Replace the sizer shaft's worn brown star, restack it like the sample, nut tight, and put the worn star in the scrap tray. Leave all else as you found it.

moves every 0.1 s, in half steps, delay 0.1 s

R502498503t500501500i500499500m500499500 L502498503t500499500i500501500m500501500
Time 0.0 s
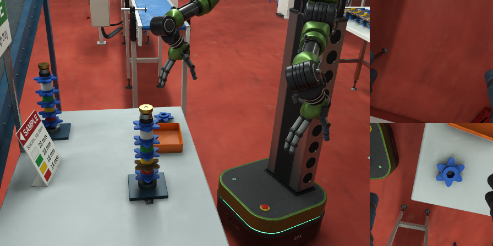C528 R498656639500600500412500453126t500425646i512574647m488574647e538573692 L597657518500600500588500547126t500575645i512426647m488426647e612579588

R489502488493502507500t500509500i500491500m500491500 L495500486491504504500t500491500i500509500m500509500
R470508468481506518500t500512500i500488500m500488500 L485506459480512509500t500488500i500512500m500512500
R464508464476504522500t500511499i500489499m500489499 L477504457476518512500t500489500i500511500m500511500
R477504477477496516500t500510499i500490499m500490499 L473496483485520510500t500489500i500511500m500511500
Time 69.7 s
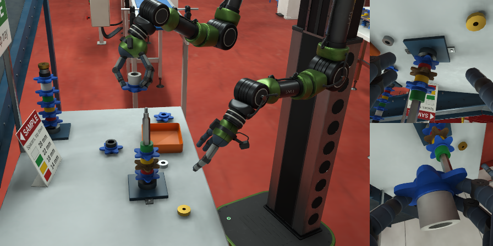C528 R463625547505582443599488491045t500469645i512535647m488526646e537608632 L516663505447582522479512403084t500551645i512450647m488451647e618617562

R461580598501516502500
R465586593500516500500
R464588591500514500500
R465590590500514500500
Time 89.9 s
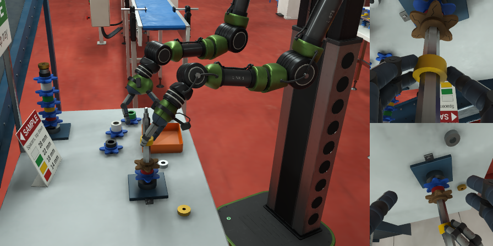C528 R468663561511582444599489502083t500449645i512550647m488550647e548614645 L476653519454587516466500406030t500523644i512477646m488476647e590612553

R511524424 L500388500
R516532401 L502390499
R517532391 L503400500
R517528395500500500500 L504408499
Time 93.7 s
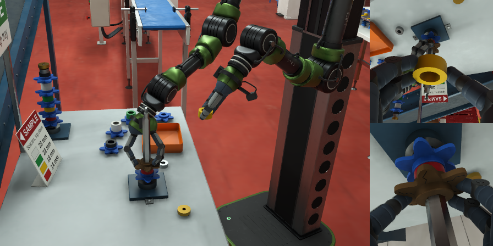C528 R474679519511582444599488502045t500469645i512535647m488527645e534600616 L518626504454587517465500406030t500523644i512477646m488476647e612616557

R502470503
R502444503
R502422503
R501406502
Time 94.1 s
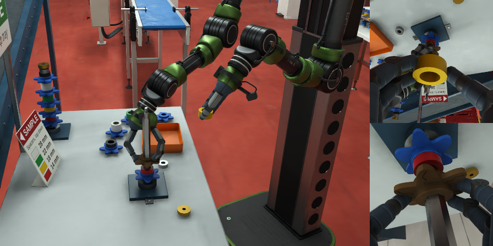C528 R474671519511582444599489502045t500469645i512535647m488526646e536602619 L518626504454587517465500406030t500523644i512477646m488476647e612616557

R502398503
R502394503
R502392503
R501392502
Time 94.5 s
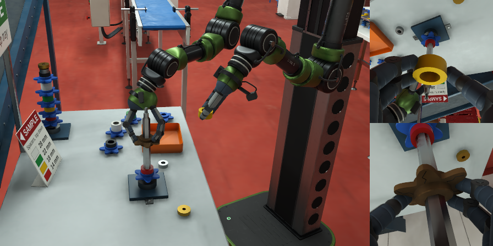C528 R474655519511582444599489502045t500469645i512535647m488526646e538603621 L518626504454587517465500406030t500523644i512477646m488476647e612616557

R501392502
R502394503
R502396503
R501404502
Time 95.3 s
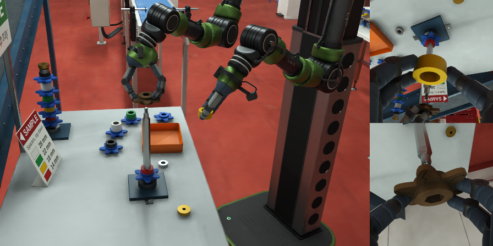C528 R475621521511582444599489502045t500469645i512535647m488526646e535601618 L518626504454587517465500406030t500523644i512477646m488476647e612616557

R516482606502510499500
R518506624502512499500
R518524627502514499500
R516546621502514499500
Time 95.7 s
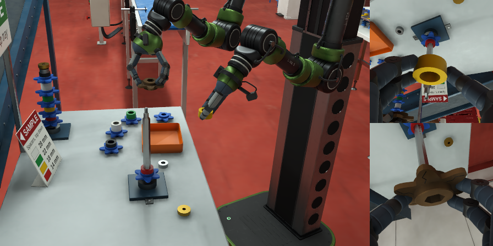C528 R477619539507583444599489496045t500469645i512535647m488526646e540607627 L518626504454587517465500406030t500523644i512477646m488476647e612616557

R515566612502514499500
R514584597502512499500
R513596589502512499500
R513602581501512502500
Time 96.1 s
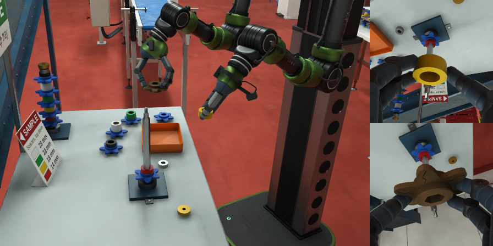C528 R479633560503583444598488487045t500469645i512535647m488526646e553615646 L518626504454587517465500406030t500523644i512477646m488476647e612616557

R512606580501514502500 Lt500487496i500512496m500515495
R512606577501514502500
R512606577502512499500
R512606577502512499500
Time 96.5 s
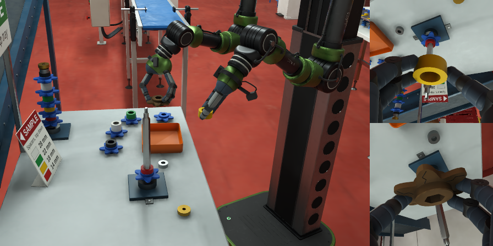C528 R481650572498583445597488480045t500469645i512535647m488526646e561617655 L518626504454587517465500406030t500524645i512477646m488476646e612616557

R511606575503512500500
R511604575501514502500
R511600572501512502500
R511582561500510500500
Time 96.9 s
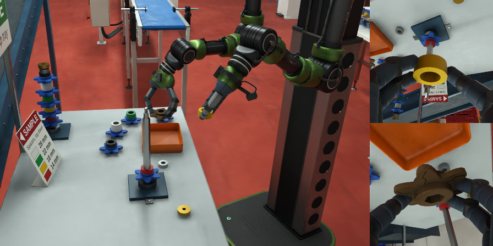C528 R482669585495584446595488472045t500469645i512535647m488526646e570617662 L518626504454587517465500406030t500524645i512477646m488476646e612616557

R509562545502508499500
R506534525
R504516512501502502500
R501502504
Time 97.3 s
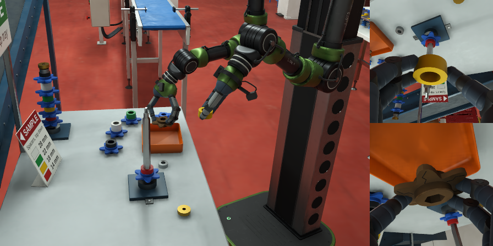C528 R484679592493584446594488468045t500469645i512535647m488526646e574616665 L518626504454587517465500406030t500524645i512477646m488476646e612616557

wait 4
R500498500
hold
hold
hold
R500514503
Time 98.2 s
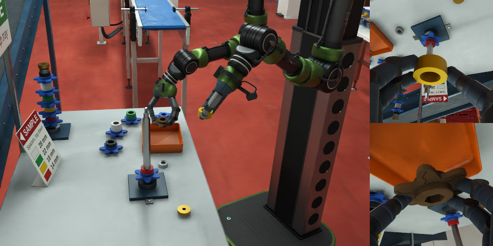C528 R483679592492584447594489468045t500469645i512535647m488526646e575616665 L518626504454587517465500406030t500524645i512477646m488476646e612616557

R496532505
R496552508
R496562508
R499562506
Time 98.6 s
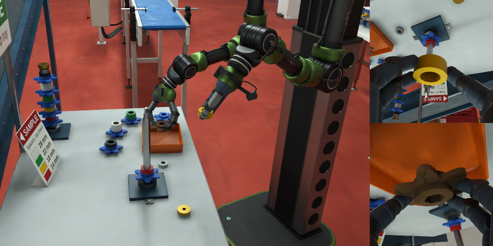C528 R482686593492584447594489468045t500469645i512535647m488526646e574617664 L518626504454587517465500406030t500524645i512477646m488476646e612616557

R501554502
R503542500
R503532500
R501518502
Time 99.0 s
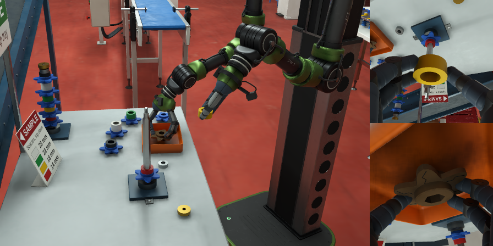C528 R482695593492584447594489468045t500469645i512535647m488526646e571617663 L518626504454587517465500406030t500524645i512477646m488476646e612616557

R501508502
hold
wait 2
Rt500508498i500490498m500496499
Rt500500501i500499500m500499500
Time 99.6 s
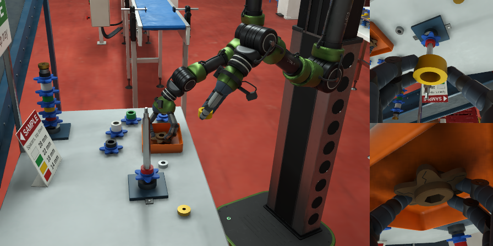C528 R482697593492584447594489468045t500469645i512535647m488526646e571617662 L518626504454587517465500406030t500524645i512477646m488476646e612616557

Rt500499500i500501500m500502500
Rt500498500i500503500m500503500
Rt500497499i500504500m500504500
Rt500492500i500508500m500511500
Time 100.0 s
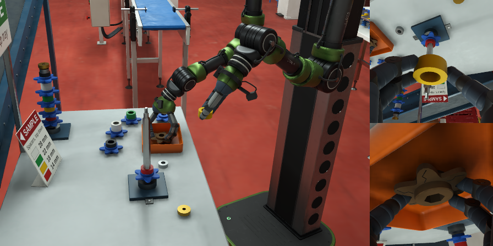C528 R482697593492584447594489468050t500466645i512537647m488529646e571617662 L518626504454587517465500406030t500524645i512477646m488476646e612616557

Rt500489500i500509500m500514501
Ri500505500
Rt500496500i500501500m500507500
hold
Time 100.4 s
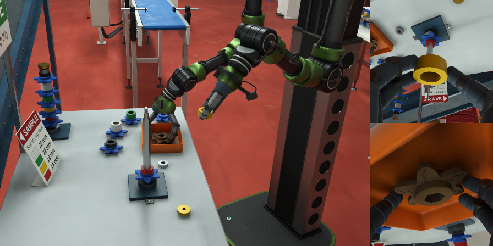C528 R482697593492584447594489468071t500456645i512545647m488542647e571617662 L518626504454587517465500406030t500524645i512477646m488476646e612616557

R501490502
R501472502
R501448502
R502426503
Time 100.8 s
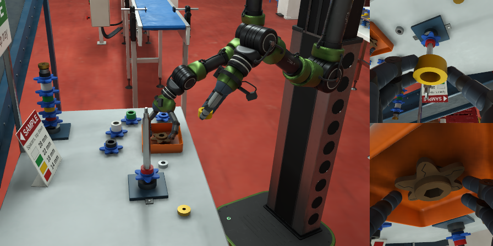C528 R482694593492584447594489468072t500455645i512545647m488544646e571617663 L518626504454587517465500406030t500524645i512477646m488476646e612616557

R504420524500506500500
R508430558500516500500
R515452592497526500500
R517472612497532500500
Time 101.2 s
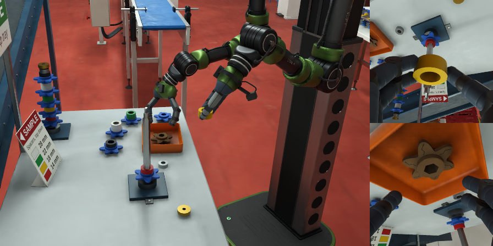C528 R483681599489584447592489463072t500455645i512545647m488544646e576616666 L518626504454587517465500406030t500524645i512477646m488476646e612616557

R517486622497536502500
R516492625498536501500
R518494627498536501500
R514494605498530501500
